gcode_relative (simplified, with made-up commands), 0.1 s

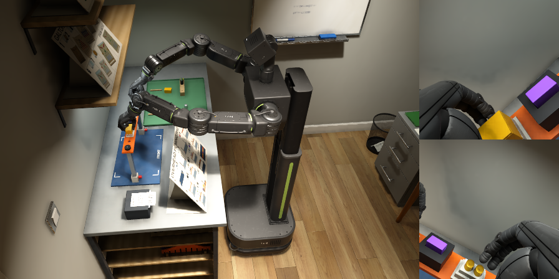R 677 -103 334, 2 28 -96, 100 -7 0, 24, tips 13 21 105, 20 57 105, 5 58 105, -8 33 55, -18 33 50. L 720 48 275, -4 2 -100, -100 3 4, 24, tips 12 -19 104, 20 -56 105, 5 -56 105, -9 -36 47, -18 -35 42. Base. Camera 406 1322 1386, -5 -72 -69, -100 8 -2

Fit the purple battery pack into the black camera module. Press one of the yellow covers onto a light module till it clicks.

T1 G91 G1 X0.0 Y0.0 Z0.0 A0.0 B0.0 C0.0 S24.3
T2 G91 G1 X0.0 Y0.0 Z0.0 A0.0 B0.0 C0.2 S25.5
T2 M100 (thumb) -0.1 3.4 0.6
T2 M100 (index) -0.2 -2.6 0.5
T2 M100 (middle) -0.1 -2.0 0.5
